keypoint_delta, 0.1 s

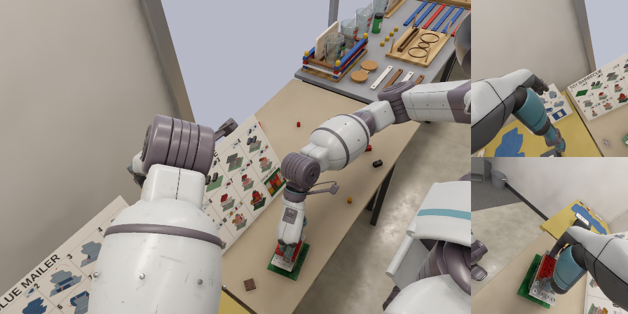R 51 970 499, 0 100 -1, -46 -1 -89, 37, tips 22 18 153, 22 95 154, 9 56 79. L -194 547 408, 0 100 0, 77 0 -64, 119, tips 22 14 152, 30 -130 154, 6 -130 154. Base. Camera 1052, -9 74 67, 99 12 0

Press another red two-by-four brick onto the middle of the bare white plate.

R500501500494500487508500513t502519497i502482497m500500500 L499499500 B500500500
